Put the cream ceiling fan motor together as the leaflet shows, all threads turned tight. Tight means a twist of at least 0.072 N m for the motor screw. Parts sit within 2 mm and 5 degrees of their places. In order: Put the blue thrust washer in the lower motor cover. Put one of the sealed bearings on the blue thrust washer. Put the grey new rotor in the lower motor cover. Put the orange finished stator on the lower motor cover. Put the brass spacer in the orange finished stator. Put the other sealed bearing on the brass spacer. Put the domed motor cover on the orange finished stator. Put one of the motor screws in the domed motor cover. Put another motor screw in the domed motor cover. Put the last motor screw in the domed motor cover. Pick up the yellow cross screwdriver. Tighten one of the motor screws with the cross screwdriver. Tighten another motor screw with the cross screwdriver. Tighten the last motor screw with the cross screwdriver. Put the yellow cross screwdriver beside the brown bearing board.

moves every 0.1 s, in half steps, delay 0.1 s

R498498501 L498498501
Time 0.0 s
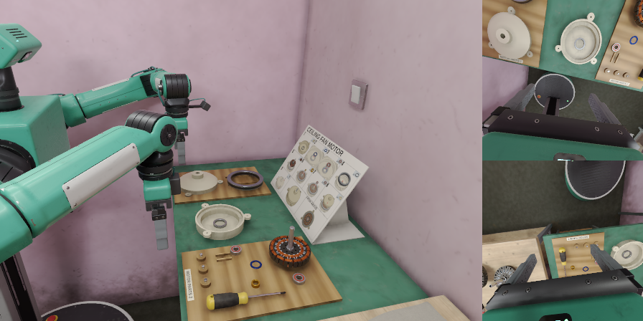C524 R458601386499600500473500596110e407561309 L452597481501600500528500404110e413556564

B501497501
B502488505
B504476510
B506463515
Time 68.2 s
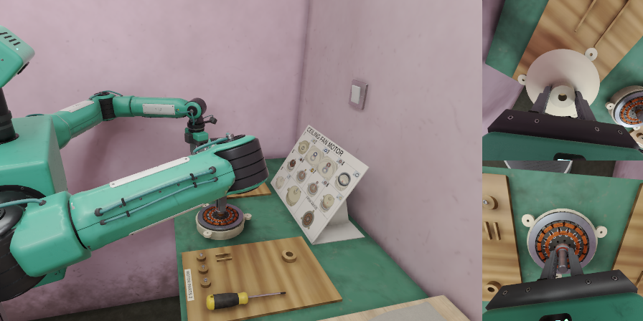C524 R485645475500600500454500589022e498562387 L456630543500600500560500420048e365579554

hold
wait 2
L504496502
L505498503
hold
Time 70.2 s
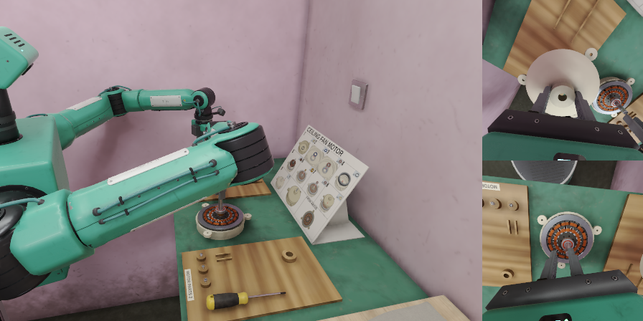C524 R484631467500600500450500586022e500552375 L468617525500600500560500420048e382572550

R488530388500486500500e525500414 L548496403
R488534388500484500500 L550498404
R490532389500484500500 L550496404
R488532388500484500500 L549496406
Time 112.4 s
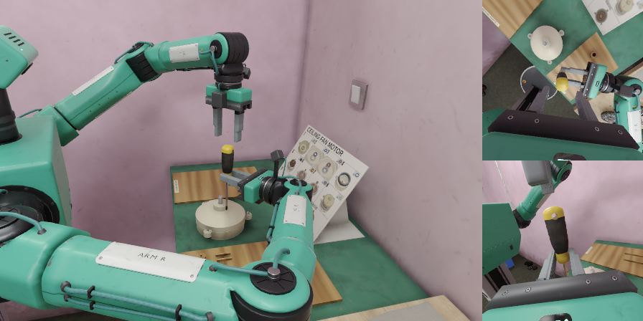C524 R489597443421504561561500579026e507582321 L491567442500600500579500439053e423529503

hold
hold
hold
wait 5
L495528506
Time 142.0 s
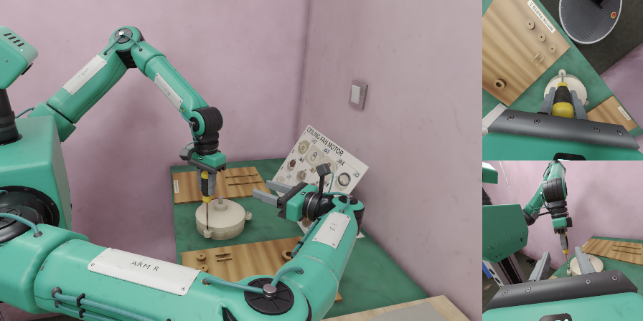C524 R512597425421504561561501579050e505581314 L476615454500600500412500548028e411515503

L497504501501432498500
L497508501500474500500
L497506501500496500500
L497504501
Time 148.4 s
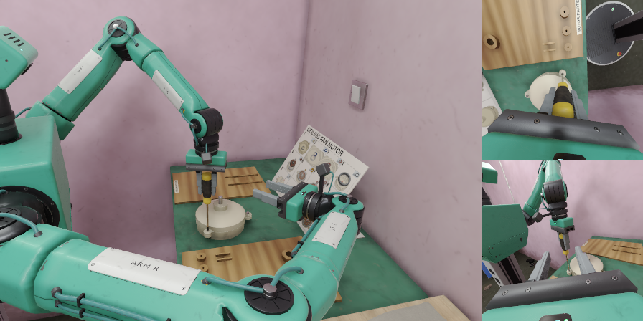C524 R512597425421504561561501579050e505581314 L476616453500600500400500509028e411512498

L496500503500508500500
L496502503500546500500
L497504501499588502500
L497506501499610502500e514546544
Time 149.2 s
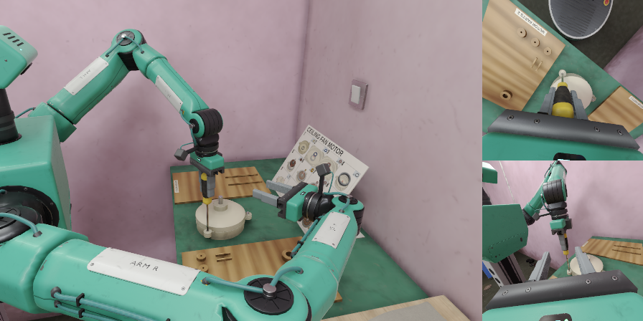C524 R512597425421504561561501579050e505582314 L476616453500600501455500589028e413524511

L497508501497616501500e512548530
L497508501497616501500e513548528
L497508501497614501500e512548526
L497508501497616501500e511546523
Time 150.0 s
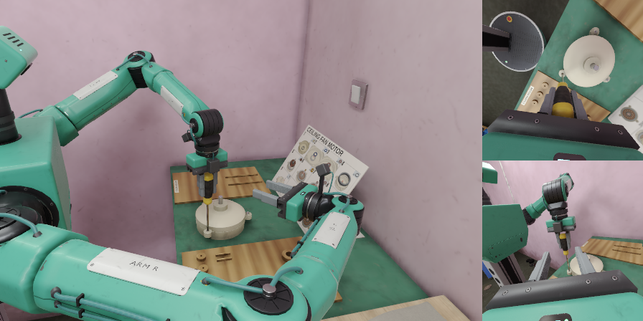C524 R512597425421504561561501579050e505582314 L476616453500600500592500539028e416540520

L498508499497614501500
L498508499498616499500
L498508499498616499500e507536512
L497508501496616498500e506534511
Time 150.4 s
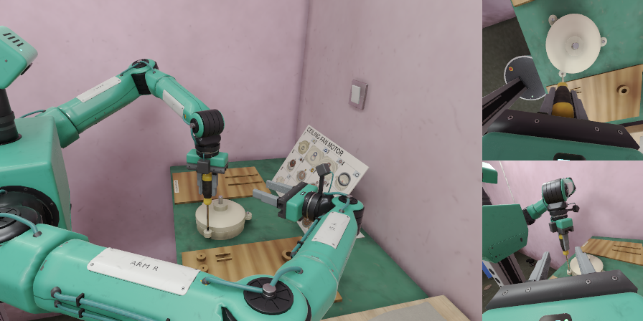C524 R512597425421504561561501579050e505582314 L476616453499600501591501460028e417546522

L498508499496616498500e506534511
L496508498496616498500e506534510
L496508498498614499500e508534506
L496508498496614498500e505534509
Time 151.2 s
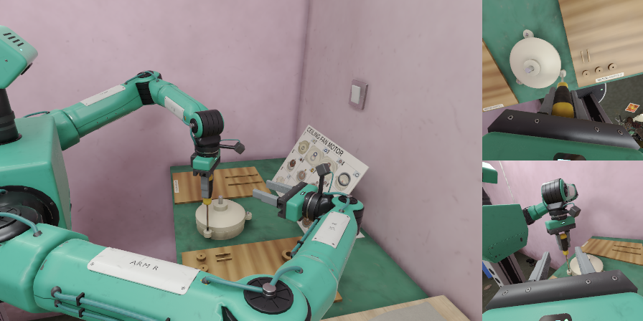C524 R513597425421504561561501579050e505582314 L476616453499600501474501403028e418553524

L498494499499414497500
L498496499499390497500
L500496500500386500500e496478494
L499498502500386500500
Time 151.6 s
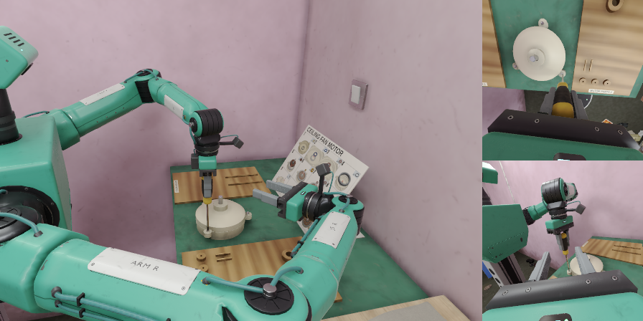C524 R512597425421504561561501579050e505582314 L476615453500600500533500406028e418549524

L499498502501386498500
L497498501501388498500e497476492
L497498501501388498500
L496498503500386500500e494470490
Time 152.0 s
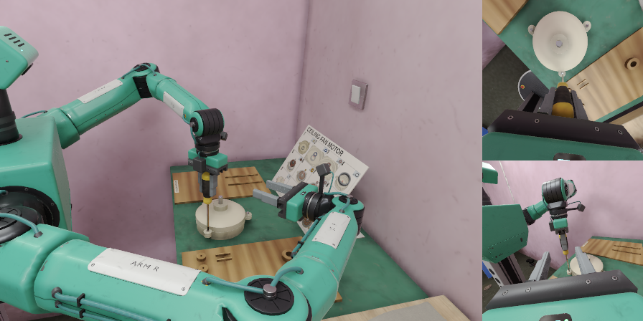C524 R513597425421504561561501579050e505581314 L476615453500600500591500459028e416544522

L496500503500386500500
L496498503502386501500
L497498501502386501500e497470483
L496498503503386499500
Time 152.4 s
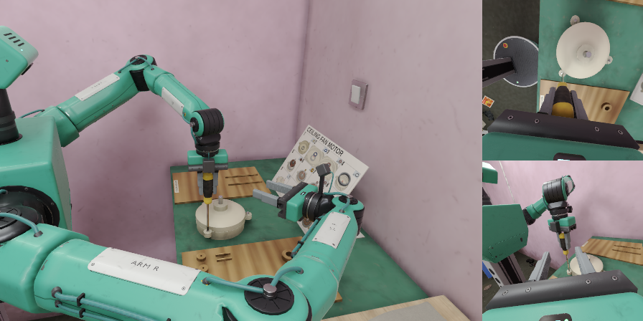C524 R513597425421504561561501579050e505582314 L476615454499600500592501539028e415537519

L496496503503386499500
L495496502501386498500
L496498500501386498500e495464478
L496500500500386500500
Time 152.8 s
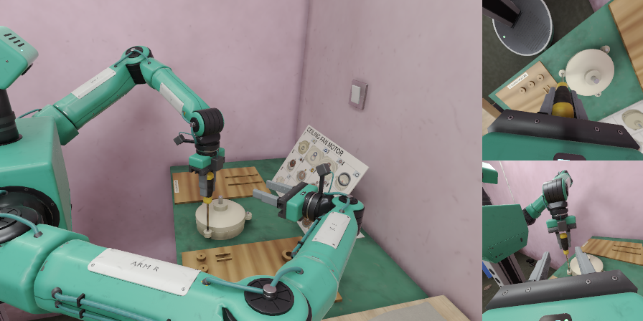C524 R513597425421504561561501579050e505582314 L476615454500600500535500594028e413530515

L497498501502386501500
L496498503502386501500e496460467
L495498502503386499500
L496496500503386499500
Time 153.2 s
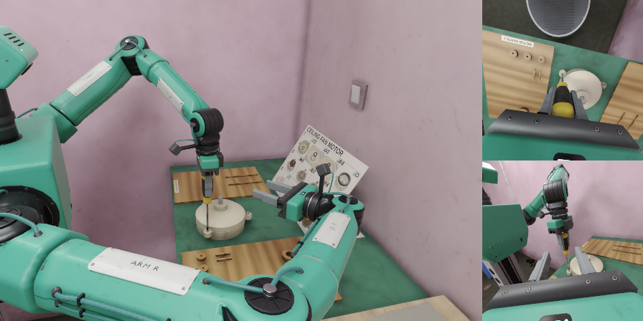C524 R513597425421504561561501579050e505581314 L476616454500600500455500589028e412521509

L496496500503386499500
L497498501500386500500
L497500501500394500500
L497504501500432500500
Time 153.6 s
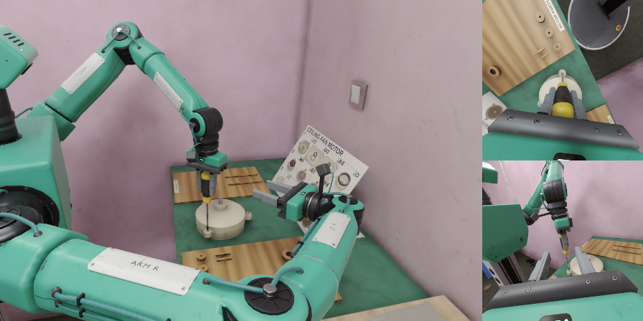C524 R513597425421504561561501579050e505581314 L476615453500600500404500529028e411513500

L497508501
L496508500500496500500
hold
L497506501
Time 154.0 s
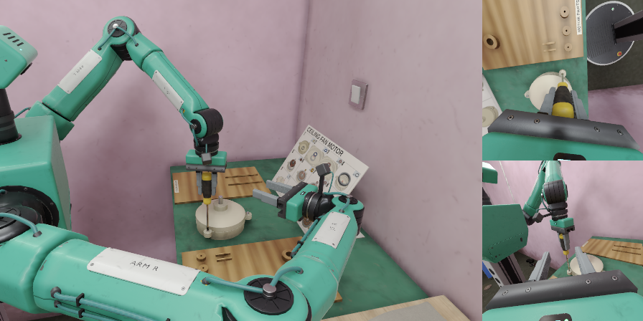C524 R512597425421504561561501579050e505581314 L476616453500600500400500508028e411512498

hold
L497506501500508500500
L497506501500546500500e508518517
L496506503498590499500
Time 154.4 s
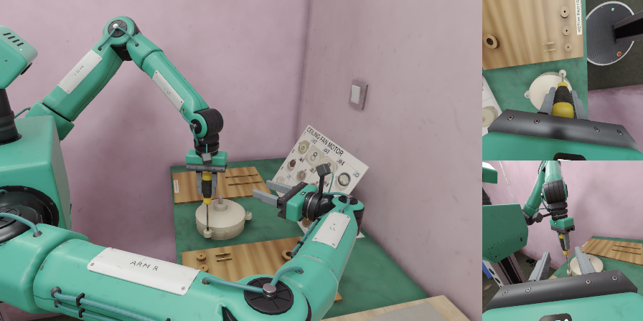C524 R512597425421504561561501579050e505582314 L476616453500600500401500513028e411513499

L496506503498612499500
L496506503497616501500
L496506503497616501500e513550544
L497506501497618501500
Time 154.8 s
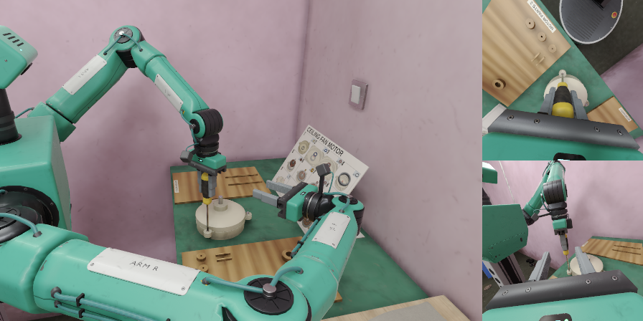C524 R512597425421504561561501579050e505581314 L476616453500600500438500578028e412521509

L497506501498618499500
L497506501498616499500
L499506502497616501500e511546529
L499506502497616501500
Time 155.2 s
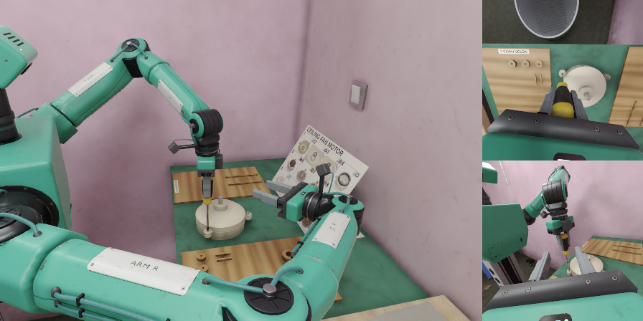C524 R512597425421504561561501579050e505581314 L476616454500600500515500599028e414530515

L497506501497618501500
L497506501498614499500e510544520
L497506501498596499500
L497506501498576499500
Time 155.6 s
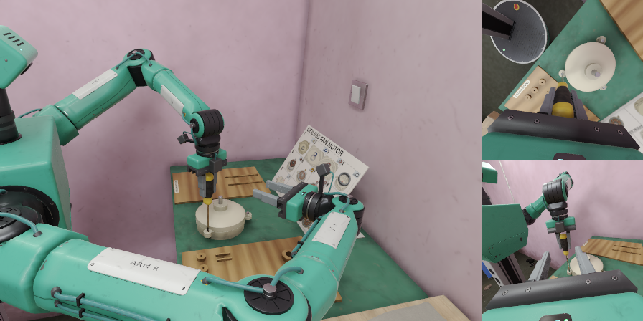C524 R512597425421504561561501579050e505581314 L476616453500600500581500559028e415537519

L497506501498566499500
L498506499498564499500e506520507
L498506499498564499500
L498506499498562499500
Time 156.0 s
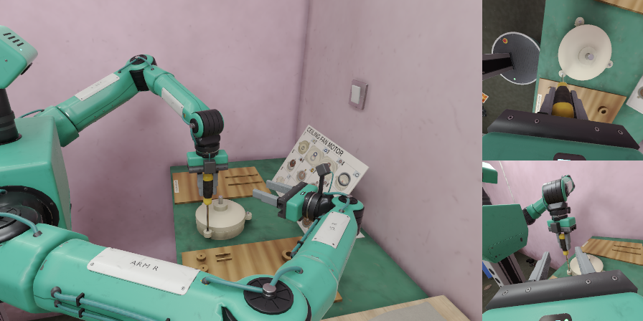C524 R512597425421504561561501579050e505581314 L476616453500600500599500516028e416540520

L499506502498548499500
L497498501500490500500
hold
hold
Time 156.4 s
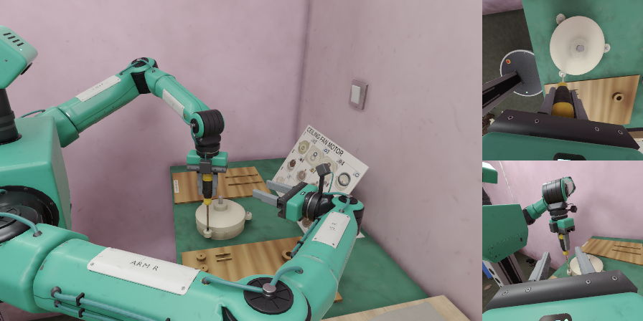C524 R513597425421504561561501579050e505582314 L476616453499600501600501504028e416541520

hold
hold
L497476501498502499500
L498454504498494499500
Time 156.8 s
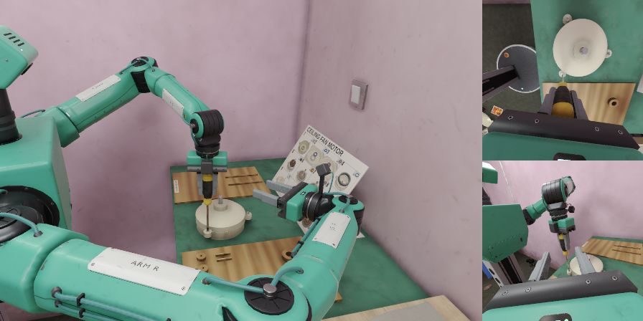C524 R513597425421504561561501579050e505581314 L476616453499600501600500505028e416541521

L496452514499454497500e478466499
L493466523501412498500e474460499
L492474532500390500500e471462500
L492478540500384500500e471466502
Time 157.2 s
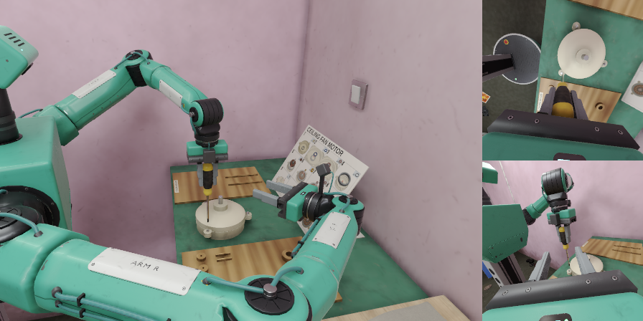C524 R512597425421504561561501579050e505581314 L476607456501600500590500544028e410533521

L492482549503384499500e464466505
L489486557503384499500e463470507
L487490560502386501500e462472506
L488492563500386500500e463472504
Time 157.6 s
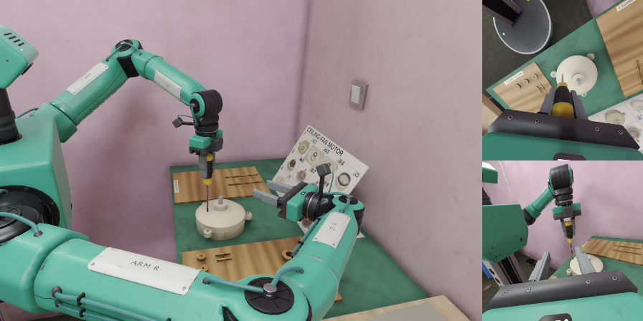C524 R513597425421504561561501579050e505582314 L474604467500600500527500596028e402526522

L489496561502384501500
L489498561503384499500
L488502558503386499500
L489506557503386499500e477508520
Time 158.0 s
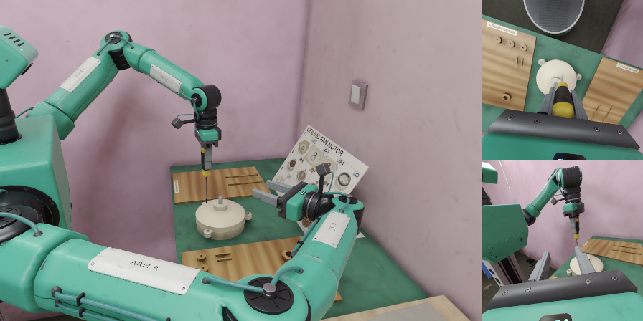C524 R513597425421504561561501579050e505581314 L473604479500600500448500585028e394521523

L489510552502386501500e485528533
L491514547500384500500e487536536
L491514538500384500500e491526524
L492514527502384501500e496522518
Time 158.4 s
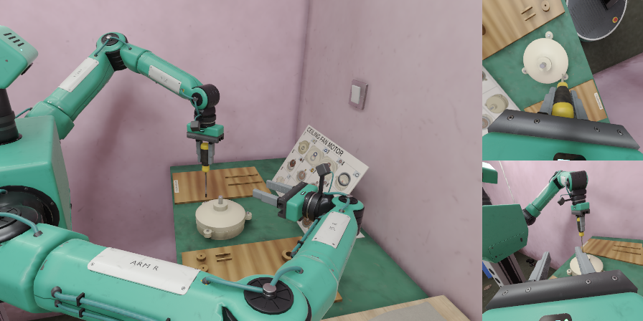C524 R513597425421504561561501579050e505582314 L471607490500600500402500519028e390526529

L494514517502384501500e502506505
L497516512502392501500e506492492
L496518509500432500500
L496520505500474500500
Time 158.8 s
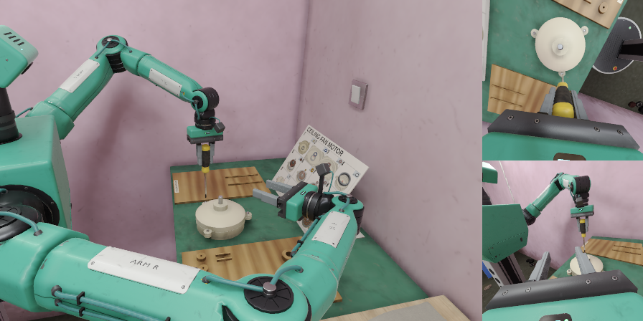C524 R512597425421504561561501579050e505582314 L470611494499600500417499445028e390525529

L496512503
L497504501501500498500
hold
hold
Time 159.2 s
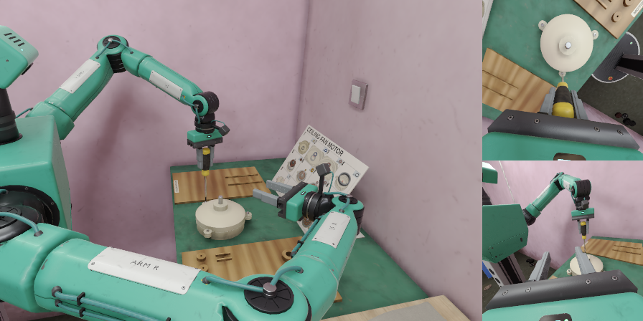C524 R513597425421504561561501579050e505581314 L470613494500600500419500441028e390526530

hold
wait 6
L496500500
L495502502
L495508502
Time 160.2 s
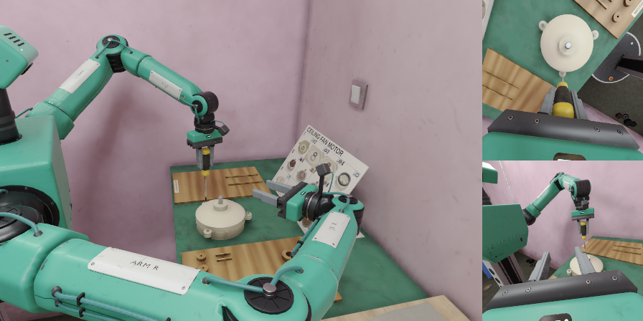C524 R512597425421504561561501579050e505581314 L470613494500600500419500441028e390526530

L496512500
L498510499
L498504499
hold
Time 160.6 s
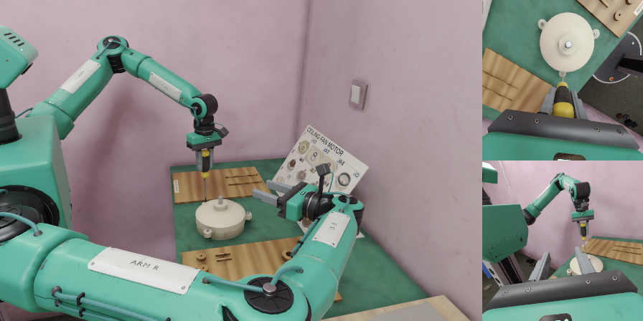C524 R512597425421504561561501579050e505581314 L470615494500600500419500441028e391526530

hold
L497504501499544502500
L497504501499590502500
L496504503497612501500
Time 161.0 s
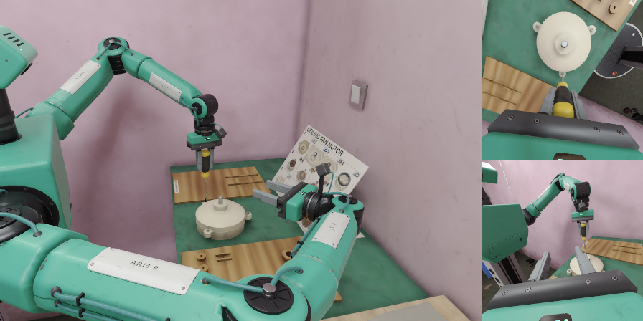C524 R512597425421504561561501579050e505582314 L470615494500600501405500467028e391529532

L496504503497614501500e504534520
L496504503498614499500
L497506501500614500500
L499506502500614500500
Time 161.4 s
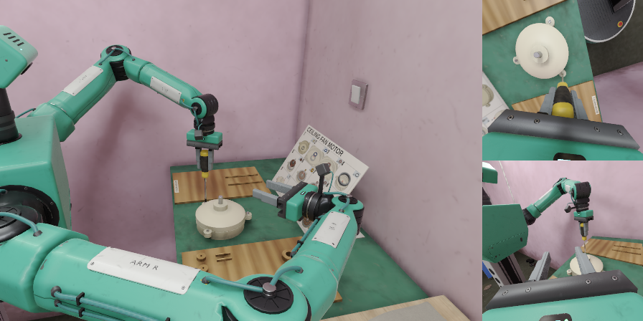C524 R512597425421504561561501579050e505581314 L470615495500600500411500546028e390536536

L498504504500614500500e506528511
L498504504498614499500
L499504502498614499500
L499504502500616500500e506526510
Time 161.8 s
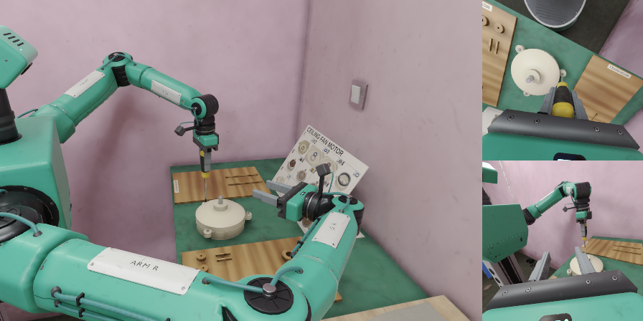C524 R512597425421504561561501579050e505581314 L470615495500600500472500596028e390542539

L500504500500616500500
L500504500498614499500
L500504500498614499500e506524507
L500504500499614497500
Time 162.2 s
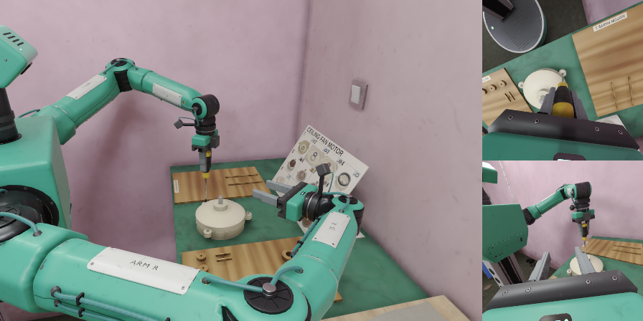C524 R512597425421504561561501579050e505581314 L470615495499600500551500586028e391546540

L500502500499614497500
L500504500499614497500e504524506
L500504500498614499500
L501502498499616497500
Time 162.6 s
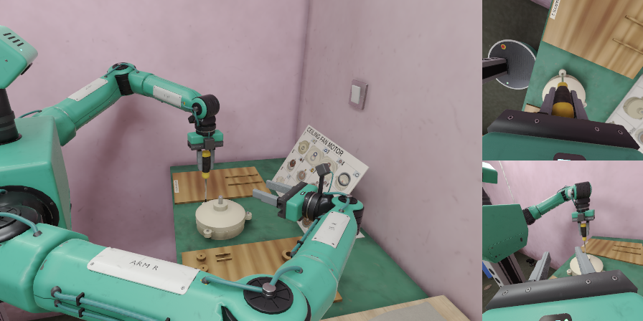C524 R512597425421504561561501579050e505582314 L470615495499600500598501522028e392550541

L499502497497614496500e504522506
L499502497496614498500
L499502497496614498500e502518505
L499502497496614498500
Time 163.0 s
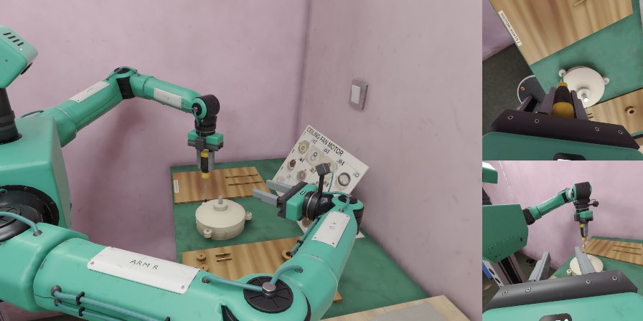C524 R512597425421504561561501579050e505581314 L470615494499600501583501444028e392553542

L496502498496614498500
L496502498496616498500e499520506
L496502498496608498500
L499496497496570498500
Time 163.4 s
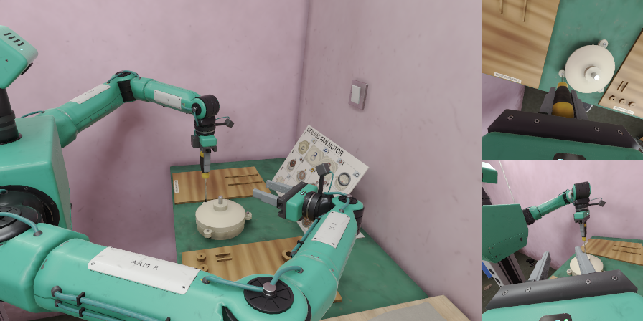C524 R512597425421504561561501579050e505581314 L470615494499600501518501402028e392556543

L499490497498520499500
L499488497498460499500
L499492497499414497500e500484496
L500496500500390500500e500482496
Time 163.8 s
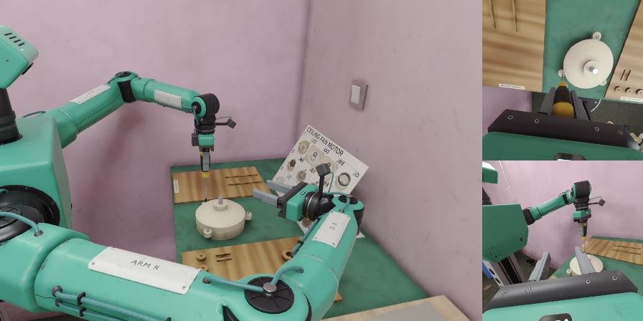C524 R513597425421504561561501579050e505581314 L470614494500600500536500407028e392555543

L500498500500388500500
L499498502502386501500
L499498502502386501500e501482494
L499498502503386499500
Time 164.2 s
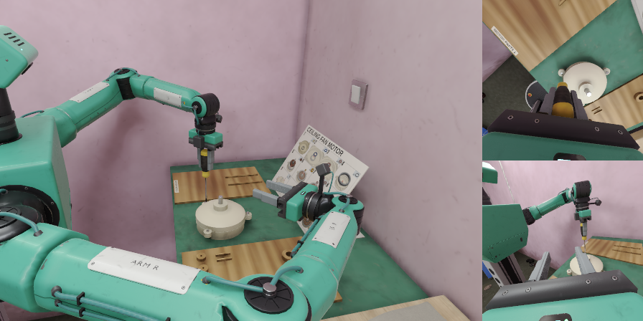C524 R513597425421504561561501579050e505581314 L471614494500600500593500463028e392552542

L497498501501386498500
L497498501500386500500e501482494
L496498503500386500500
L496496503502386501500
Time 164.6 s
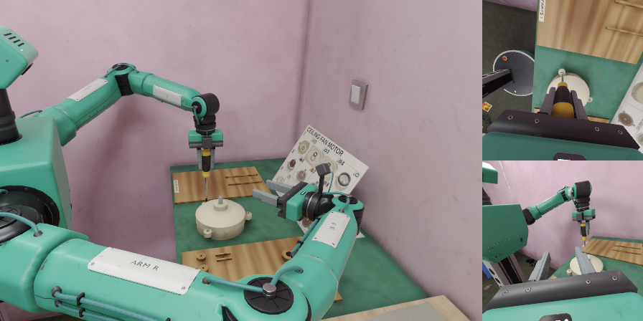C524 R512597425421504561561501579050e505581314 L471614495500600500591500542028e391548541

L497498501502386501500
L497498501503386499500e502478490
L496498500503386499500
L496496500502386501500
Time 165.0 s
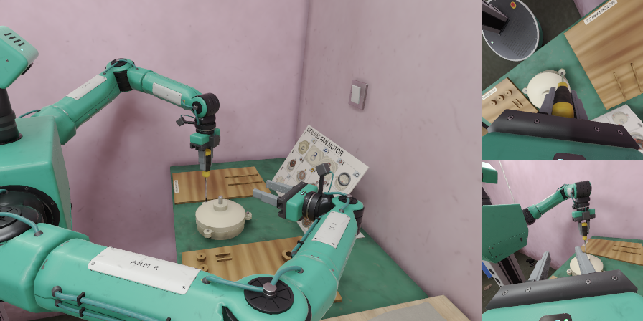C524 R512597425421504561561501579050e505581314 L471614495500600500531499595028e390544540

L496498500500388500500e503478488
L496498500500388500500
L496498500503386499500
L496498500502386501500e504474486
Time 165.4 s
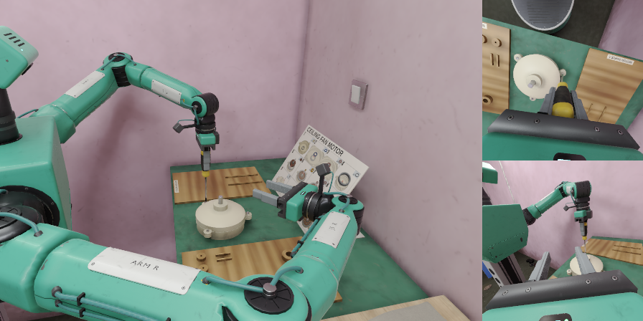C524 R512597425421504561561501579050e505582314 L470614495500600500452500588028e390539538

L496498500502386501500
L496496498502386501500
L496498498503386499500
L496498498503386499500e505472480
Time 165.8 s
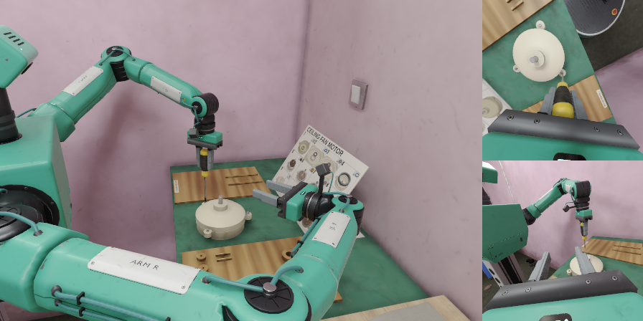C524 R512597425421504561561501579050e505581314 L470614495500600501403500525028e390533535

L496500498500394500500e504492491
L496502498500432500500e505510503
L497508501
L497506501500496500500
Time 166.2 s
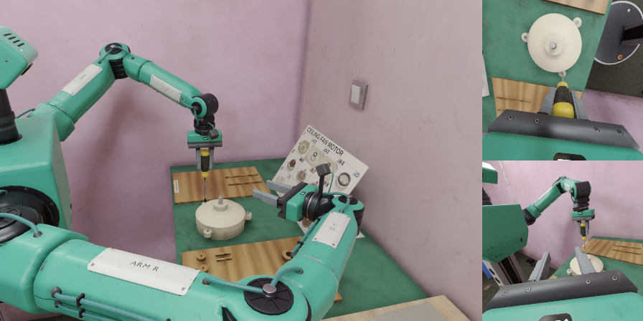C524 R512597425421504561561501579050e505581314 L470615494500600500403500475028e390533534

hold
hold
L497502501500546500500
L497504501500590500500
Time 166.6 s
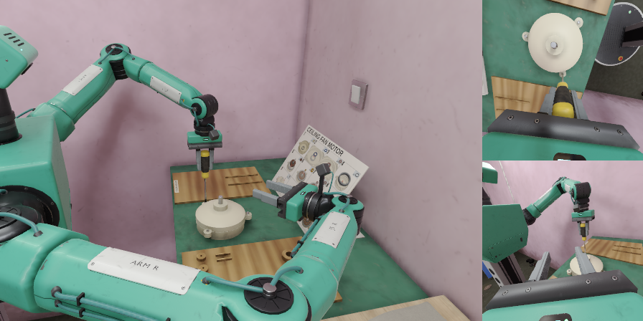C524 R512597425421504561561501579050e505581314 L470615495500600500401500486028e390534535

L497506501499612502500
L497506501497614501500e507532514
L498508504497616501500
L498508504498616499500
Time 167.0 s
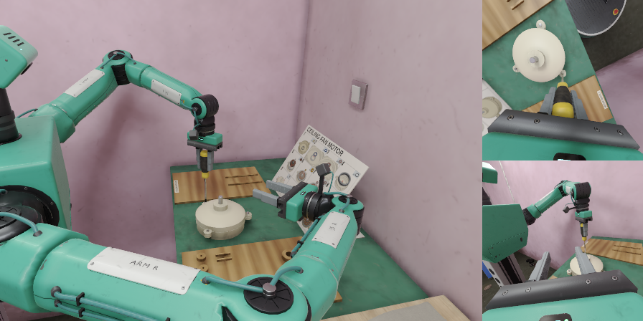C524 R512597425421504561561501579050e505581314 L470615495500600500421500561028e390540538

L499508502500616500500e506528510
L499508502500614500500e506524507
L499508502500614500500e505526509
L499508502498616499500e505528509
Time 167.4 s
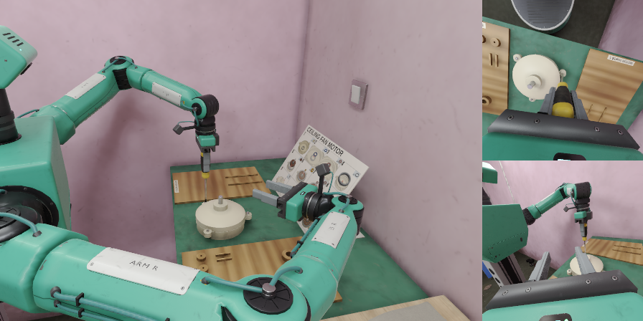C524 R512597425421504561561501579050e505582314 L470615495500600500491500600028e391544540

L499508502498616499500e505526509
L500508500499614497500e506526507
L500508500499616497500e506524507
L500508500499616497500e506524505
